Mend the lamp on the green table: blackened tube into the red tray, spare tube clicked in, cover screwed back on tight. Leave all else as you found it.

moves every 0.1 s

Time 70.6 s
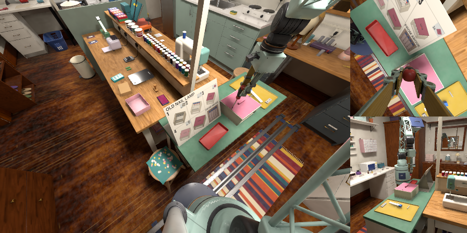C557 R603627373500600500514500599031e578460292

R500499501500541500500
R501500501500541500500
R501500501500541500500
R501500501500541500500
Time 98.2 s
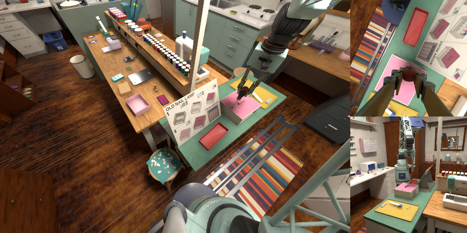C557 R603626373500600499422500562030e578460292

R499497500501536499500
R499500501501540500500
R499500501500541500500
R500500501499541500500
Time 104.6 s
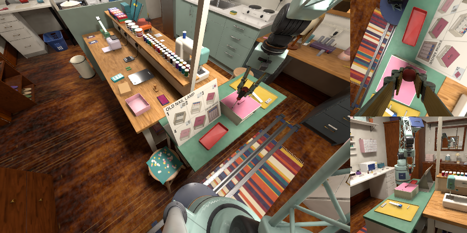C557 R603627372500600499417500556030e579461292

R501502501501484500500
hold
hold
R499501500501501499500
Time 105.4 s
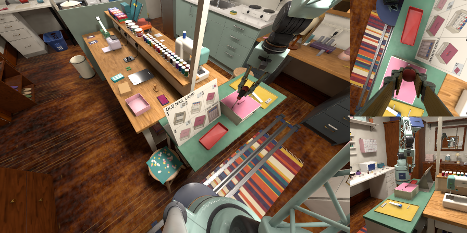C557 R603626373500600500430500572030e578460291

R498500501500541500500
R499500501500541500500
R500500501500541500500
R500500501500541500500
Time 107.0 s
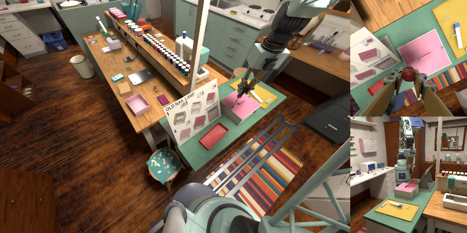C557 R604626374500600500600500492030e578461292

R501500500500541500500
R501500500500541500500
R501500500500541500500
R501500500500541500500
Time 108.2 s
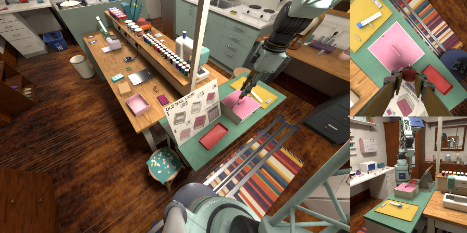C557 R604626373500600500468500405030e579461292

R500499498500540500500
R500502499500528500500
R500505500500511500500
R500506501500488500500
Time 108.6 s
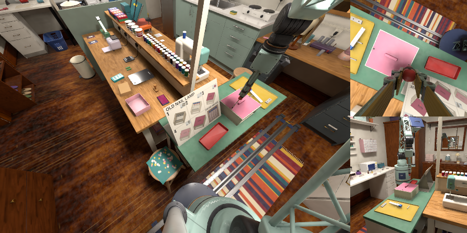C557 R604627373500600500441499419030e579461292

R500503501500470500500
R500502501500460500500
R500502501500457500500
R500502501501456500500
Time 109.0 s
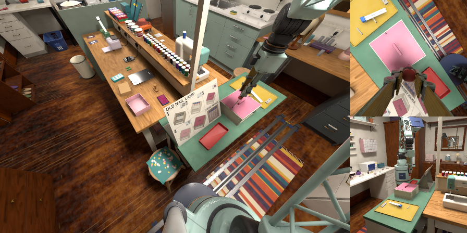C557 R604627373500600500493499400030e579461292

R500502501501456500500
R499502501500457500500
R499502502500457499500
R499502501500457499500
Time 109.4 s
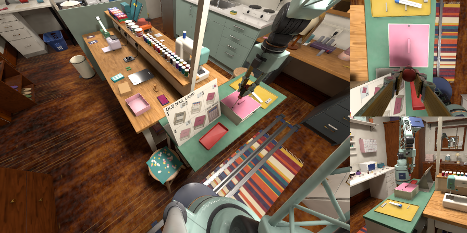C557 R604627374500600499553499415030e579461293

R499502500501457500500
R499502500501457500500
R499502500500457500500
R499502501500457500500
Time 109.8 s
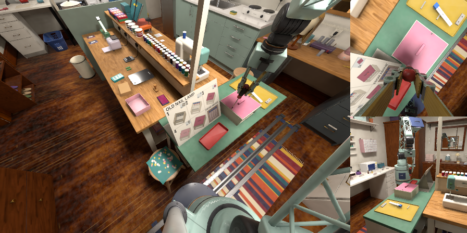C557 R604627374500600500592500462030e579461293

R499502501500456500500
R499502500500456500500
R498502499501457499500
R499502499501457499500
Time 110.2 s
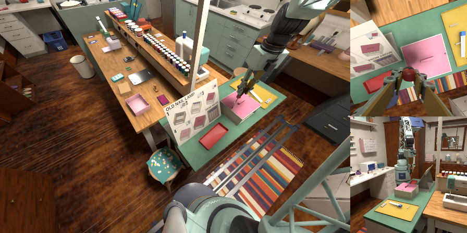C557 R603627374500600500597500523030e579461293

R499502499500457500500
R500502499500457500500
R499502499500457499500
R499502499500456499500
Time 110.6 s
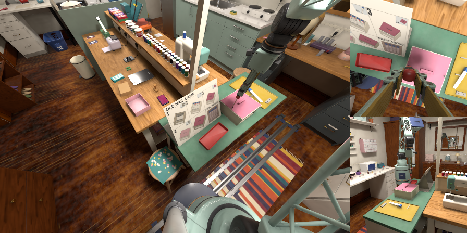C557 R603627374500600500566500575030e579461292

R499502499500456499500
R501502499499457500500
R501502499500457500500
R501502499500457499500
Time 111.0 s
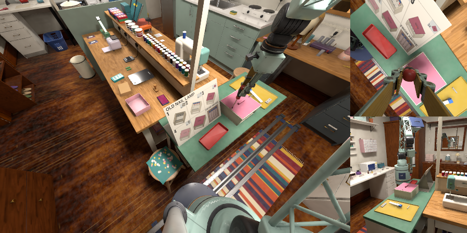C557 R603627373499600500509500600030e579461292

R500502499500457499500
R501502499501457499500
R501502499501456499500
R501502499500456499500
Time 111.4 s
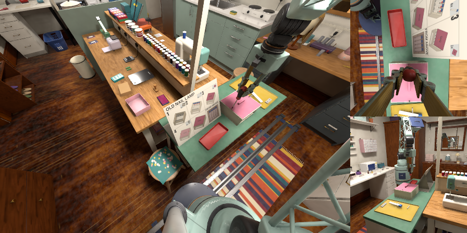C557 R603627373499600500450500586030e578461292

R501502500500457499500
R502502500500457500500
R502502500501467500500
R501502500501484499500
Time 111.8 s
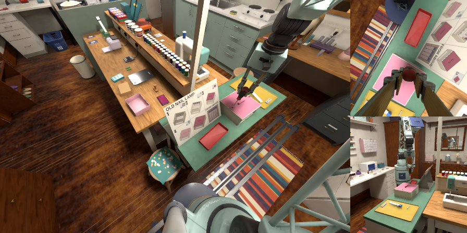C557 R603627372499600499414499550030e579461292

hold
hold
hold
R500497500
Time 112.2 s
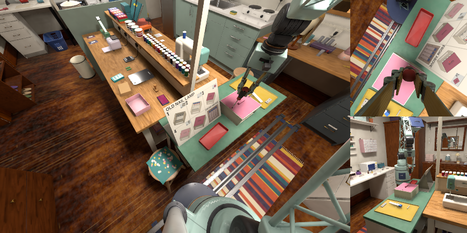C557 R603627372500600500413500550030e579461292

R501489502501502500500
R508472507501514501500
R516460515502528502500
R527464525502536503500
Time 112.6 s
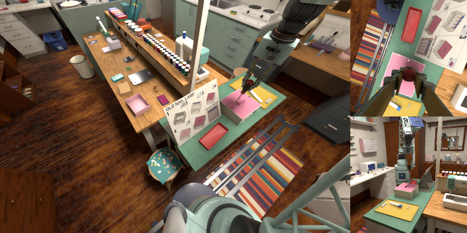C557 R608615377498600502429497571030e579458287

R535477533501537503500
R540492538501535503500
R542498539502534503500
R543501540503533502500
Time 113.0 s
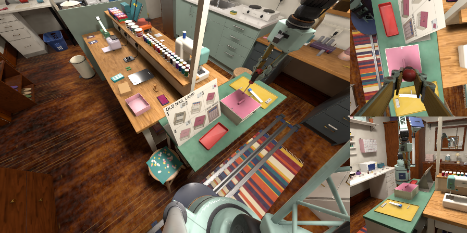C557 R624611392494600504473495596030e588464294

R543501539502532503500
R542502540502532503500
R542502539502531503500
R543501539502531502500
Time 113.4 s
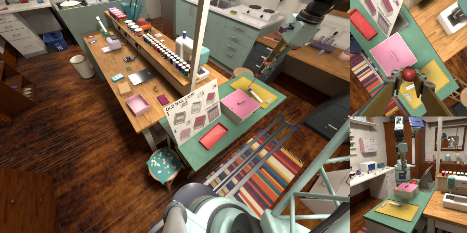C557 R641611408491599507519495598030e599475306

R543502539502530503500
R542502540502530503500
R543502540502529504500
R543502539502529504500
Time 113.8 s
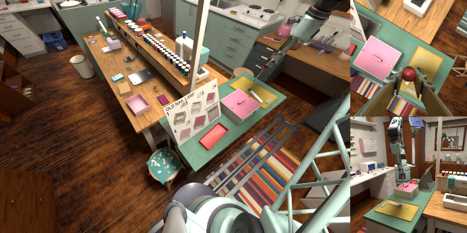C557 R658611424489599510558498581030e611489317

R543505539502529504500
R541510539502531505500
R539517538502532505500
R535528534501533506500
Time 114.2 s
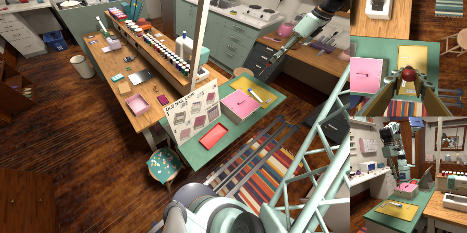C557 R675616440487598514588505548030e624509328

R530538530501534507500
R522548525501534507500
R515552519501533507500
R511551513500533509500
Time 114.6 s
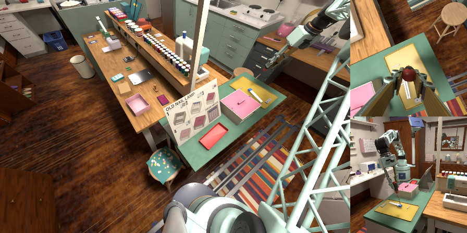C557 R683635449483597519599517502030e633529335

R510546508500535513500
R512537501501539519500
R513529495501544525500
R511525489502547529500
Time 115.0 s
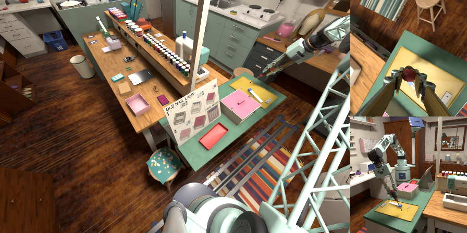C557 R687650449471591531574542448030e642538334

R508525487501547530500
R510525488498544533500
R515525491494538538500
R517529493493532542500
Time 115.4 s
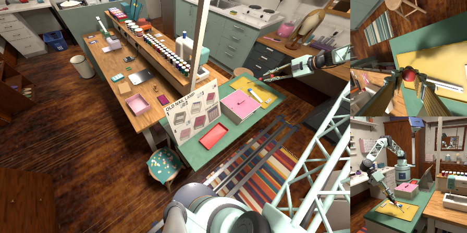C557 R692660445455575548506556418030e655543326

R516532493493530545500
R511534491494530546500
R506535488495530546500
R500531488496527541500
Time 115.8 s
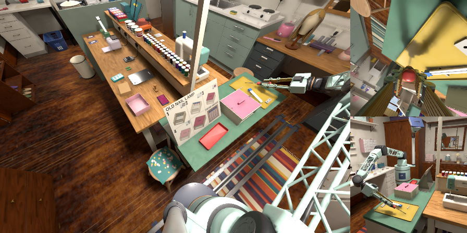C557 R695674441439547564443529424030e671569321

R496526488496523535500
R494519491496516525500
R495513494496511517500
R497507497497505509500
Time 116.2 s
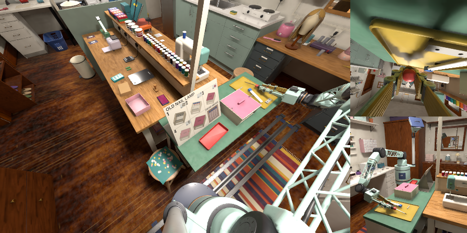C557 R693681438442530576421503439030e676575318

R498504498498502505500
R499502499499501502500
hold
hold
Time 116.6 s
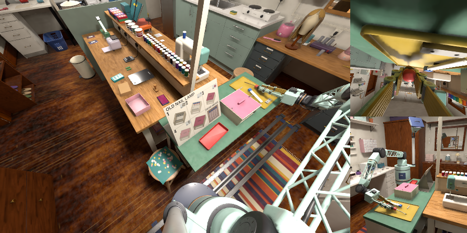C557 R693681438443529576420500440030e676575318

hold
R500506500
R500512500
R500516500
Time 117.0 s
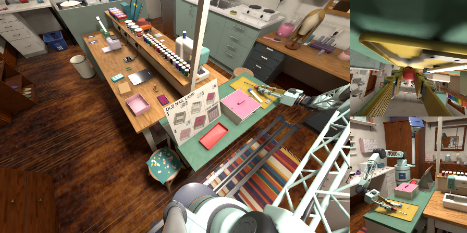C557 R693684438442529576420500439031e676578318

R500515500500501500500
R500510500
hold
hold
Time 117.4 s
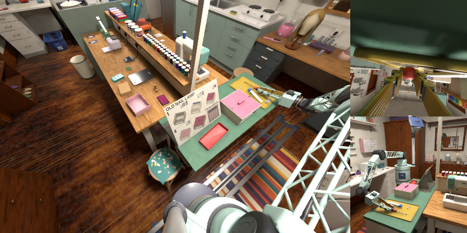C557 R693687438443528577420500440030e677582318

R499501500498500499517
hold
hold
hold
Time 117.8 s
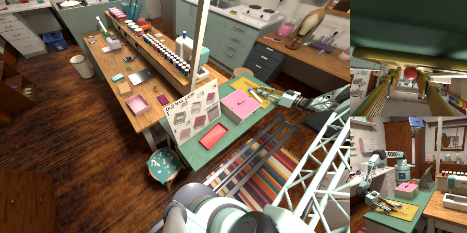C557 R693688438443529577420500440048e677581318

hold
hold
R501484500
R500467500500499499500
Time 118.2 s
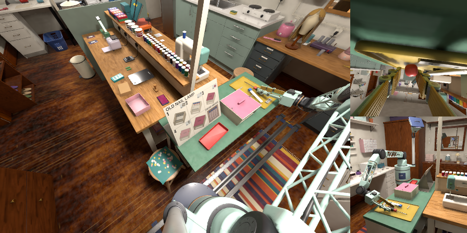C557 R693683438443529577420500440048e676579318

R497454498498497493500
R493453496495495486500
R490450493493492482500
R488451491492490479500
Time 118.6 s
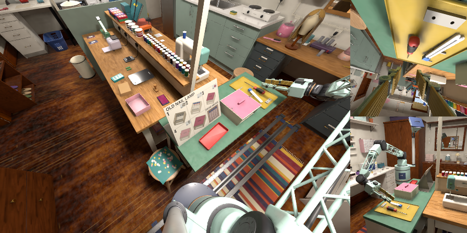C557 R690664436445544571425512435048e671554316

R484455488492489478500
R478457485491488478500
R472464480490486478500
R467470476489485477500
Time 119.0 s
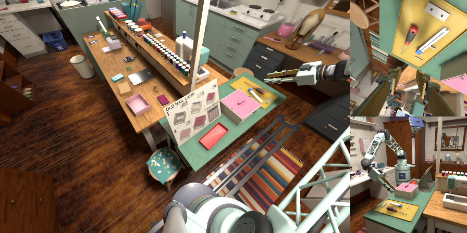C557 R680648429452566558442526422048e657524314

R461478472489484477500
R458486470489484478500
R457494469489484480500
R455498468489483482500
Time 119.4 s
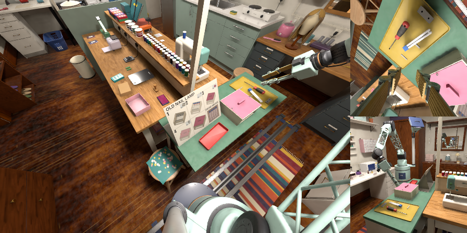C557 R663643416465584541468530410048e637500311

R455500468490481482500
R455501468490480482500
R455501468490478483500
R455501469490476483500
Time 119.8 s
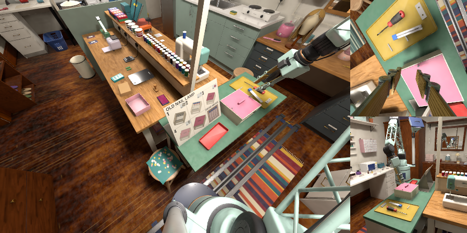C557 R645643403478595524501525403048e618486309

R456504469490474484500
R456507469489472484500
R463514473489473486500
R471520480490476489500
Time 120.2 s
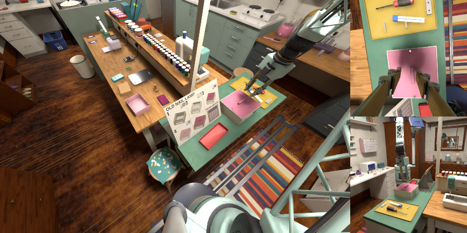C557 R629647391493599508541510409048e601478309

R481521486491481493500
R487516490493487495500
R492509494496492497500
R495505497498495498500
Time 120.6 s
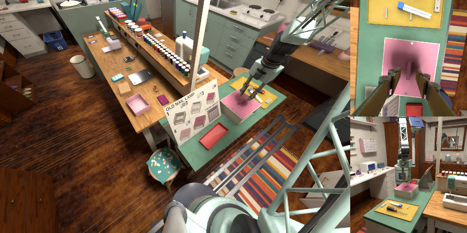C557 R624653387499600501556501417048e595480314

R498503499
hold
hold
hold
R500502500499500500482
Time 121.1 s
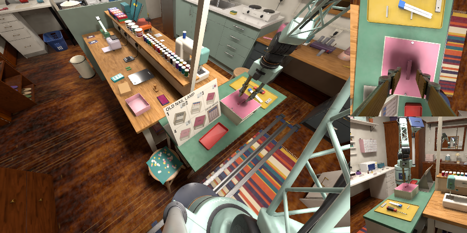C557 R623653387500600500557500418048e595480314

R500510500
R500520500500500500500
R501526500
R501524500
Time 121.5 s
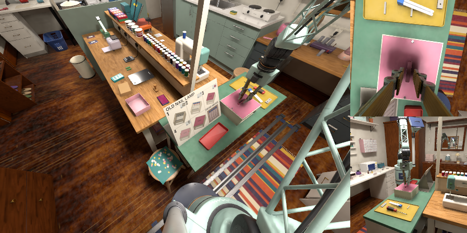C557 R624660387500600499557500418030e596484318

R500515500
hold
hold
hold
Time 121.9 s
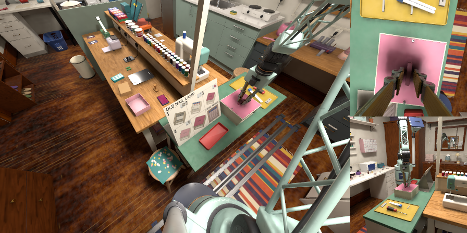C557 R624664387500600500557500418030e597486320

R500500500500500500470
hold
hold
hold
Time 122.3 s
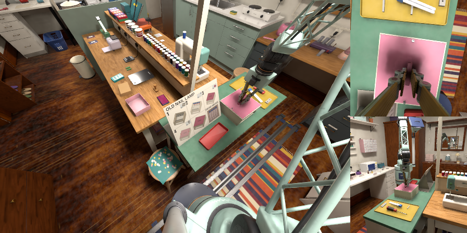C557 R624664387500600500557500418013e597486320

hold
hold
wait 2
R500497500
R500493500
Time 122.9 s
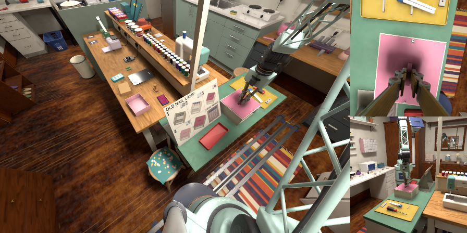C557 R624663387500600500557500418013e597486320

R500491500
R500491500
R500494500
hold
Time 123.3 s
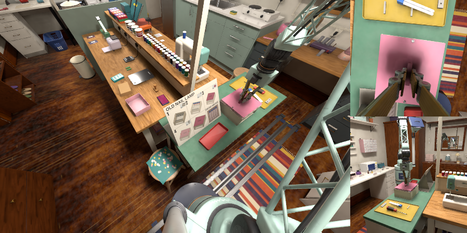C557 R624660387500600500557500418013e596484318

hold
hold
hold
R503484510500493500500
R506472522500487500500
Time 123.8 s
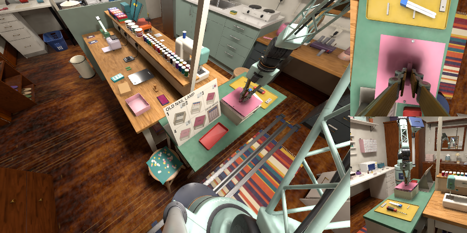C557 R624656390500600500563500422013e596484318

R509475536500484500500
R512492548500485500500
R513500554500486500500
R513501555501486500500
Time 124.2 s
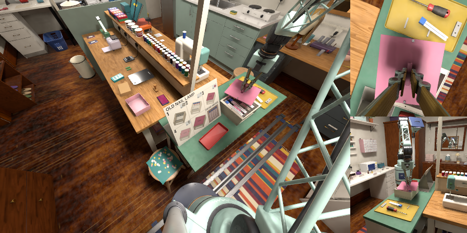C557 R629652409499600497578499437013e597491324

R513500554503486499500
R513501554504486499500
R513501553503485499500
R513501553503485499500
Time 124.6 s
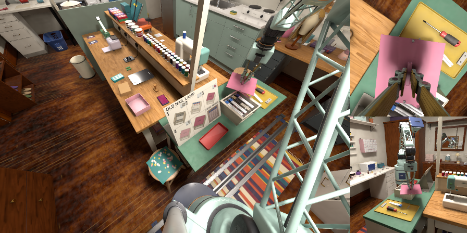C557 R634652431499600497589500455013e600505336

R513501554503486499500
R513502554503486499500
R512510551503486499500
R511522544503488499500
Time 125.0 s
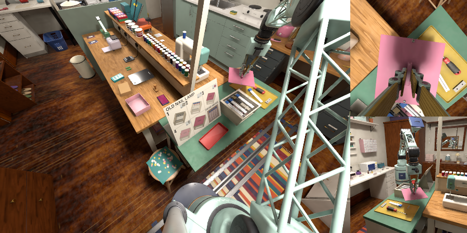C557 R639654452499600497597500474013e602525348

R508537529503492499500
R504548514
R501547504
R500538501
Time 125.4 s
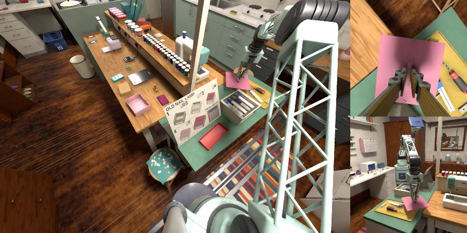C557 R641672458500600499598500479013e605541356

R499526500
R500518500
R500510499
R500506500
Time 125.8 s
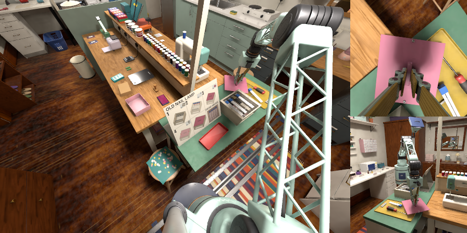C557 R641679458500600500598500479013e605545357

hold
hold
hold
R500504500
R500508500
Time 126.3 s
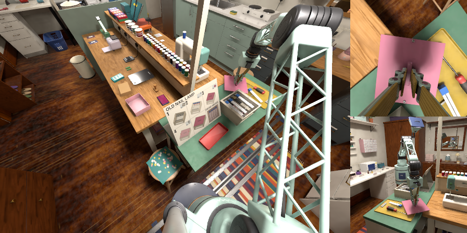C557 R641680458500600500598500479013e605545357

R501511500
R501509499
hold
R500501500
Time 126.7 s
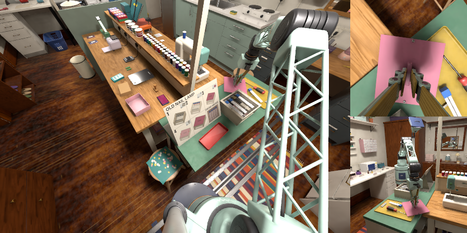C557 R641684458500600500598500479013e605547358

hold
hold
hold
hold
R500501500500500500516
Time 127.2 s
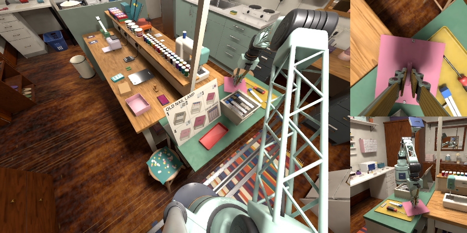C557 R641684458500600500598500479013e605547358

hold
hold
hold
hold
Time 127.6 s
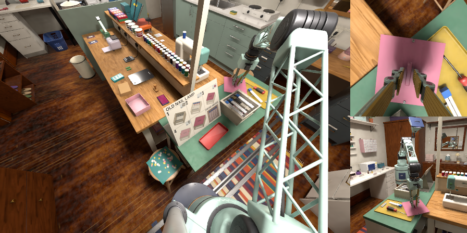C557 R641684458500600500598500479029e605548358

hold
R500483500500499500500
R500464500500497500500
R499447498500492500500
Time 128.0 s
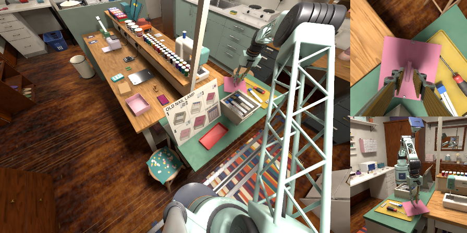C557 R641674458500600500598500482029e605543357

R498446494500487500500
R496451482499483500500
R493458467499482500500
R490475454499483501500
